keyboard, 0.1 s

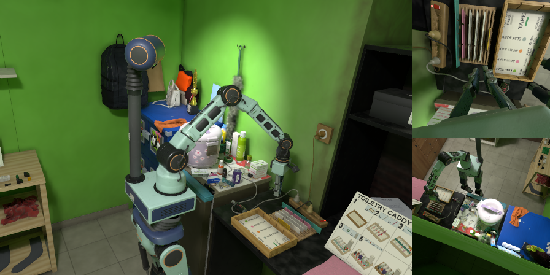R 427 814 1340, 6 100 4, -58 7 -82, 12. Base. Camera 920, 3 38 93, 100 -8 0

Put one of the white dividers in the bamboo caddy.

> d13 f14 s12 e4 j1
